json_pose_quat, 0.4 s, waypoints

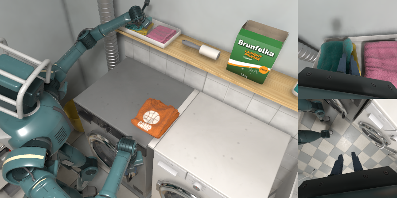R 401 -191 1015, 0 -1 -100, 99 10 0, 26. L 575 580 1285, 31 70 -64, 64 -65 -41, 9. Base. Camera 405 -642 1998, 11 66 -75, 99 -15 1
{"right": {"position": [0.401, -0.191, 1.015], "rotation": [0.004, 0.671, 0.742, -0.002], "gripper": 0.026}, "left": {"position": [0.575, 0.580, 1.285], "rotation": [0.321, -0.866, -0.266, -0.275], "gripper": 0.009}, "base": [0.000, 0.000, 0.000]}

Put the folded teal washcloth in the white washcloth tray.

{"right": {"position": [0.401, -0.192, 1.015]}, "left": {"position": [0.577, 0.579, 1.285], "rotation": [0.324, -0.868, -0.255, -0.276], "gripper": 0.007}, "base": [0.000, 0.000, 0.001]}
